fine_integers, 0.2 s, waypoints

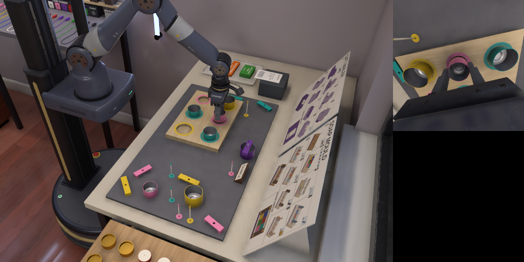R 574 110 69, 2 0 -100, 8 -100 0, 47. Base. Camera 915 -949 971, -29 69 -67, 92 38 0
57447,11008,6941,31382,1298,308,4678,0,0,0

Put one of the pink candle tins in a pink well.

57439,11029,6458,31387,1298,330,4275,-3,6,-3
